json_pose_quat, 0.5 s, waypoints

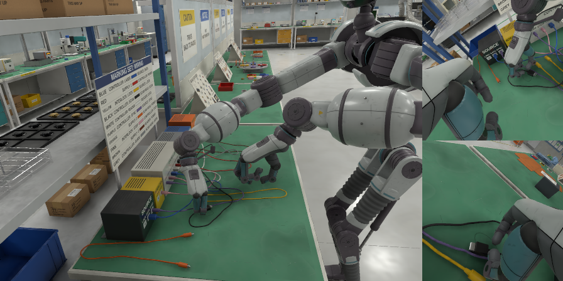R 690 409 9, 0 1 -100, -32 95 1, 2, tips 25 42 131, 27 74 133, 9 54 92. L 490 495 184, 0 2 -100, -98 -17 -1, 10, tips 24 -37 133, 26 -80 136, 9 -54 93. Base. Camera 493 1275 675, 15 -90 -40, -99 -14 -5
{"right": {"position": [0.690, 0.409, 0.009], "rotation": [0.000, -0.160, 0.987, 0.004], "gripper": 0.002, "thumb": [0.025, 0.042, 0.131], "index": [0.027, 0.074, 0.133], "middle": [0.009, 0.054, 0.092]}, "left": {"position": [0.490, 0.495, 0.184], "rotation": [0.008, -0.766, 0.643, 0.004], "gripper": 0.010, "thumb": [0.024, -0.037, 0.133], "index": [0.026, -0.080, 0.136], "middle": [0.009, -0.054, 0.093]}, "base": [0.000, 0.000, 0.000]}

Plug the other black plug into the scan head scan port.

{"right": {"position": [0.691, 0.408, -0.002], "rotation": [0.001, -0.168, 0.986, 0.000], "gripper": 0.005, "thumb": [0.025, 0.040, 0.134], "index": [0.027, 0.076, 0.135], "middle": [0.009, 0.054, 0.093]}, "left": {"position": [0.490, 0.494, 0.184], "thumb": [0.024, -0.037, 0.134], "index": [0.026, -0.079, 0.136]}}
